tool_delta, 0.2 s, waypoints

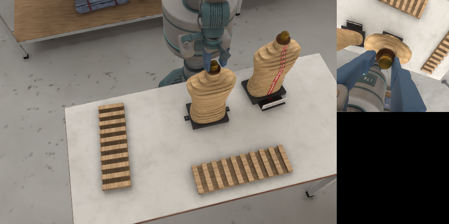R 103 911 681, -1 100 1, -96 0 -29, 42. Base. Camera 1283, -4 88 48, 100 5 0

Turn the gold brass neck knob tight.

R506500500501500466500 B500500500
